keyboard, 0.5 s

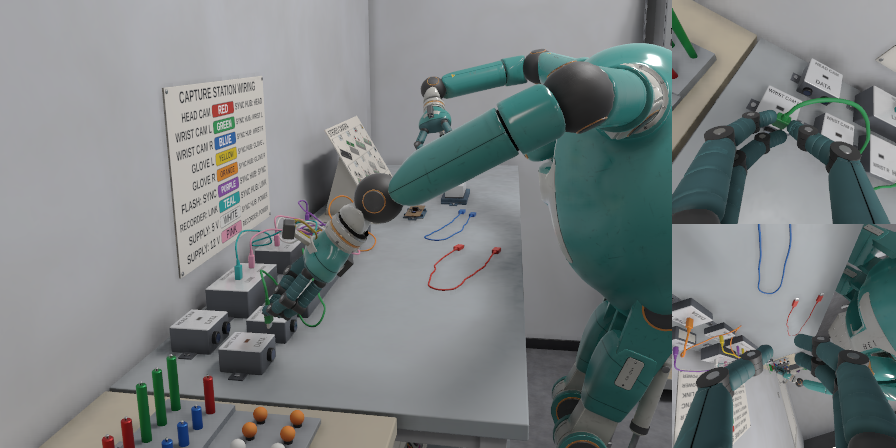R 255 271 1856, -7 67 -74, 92 -25 -31, 23, tips 0 -21 145, 12 19 147, -12 19 147. L -104 375 1024, -68 72 14, -6 -25 97, 5, tips 0 12 146, 12 -16 147, -12 -4 145. Base. Camera 1275, -1 24 97, 100 3 0

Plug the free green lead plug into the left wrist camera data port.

R> x1 L> a17 f6 w3 x5 middle 0 -1 1
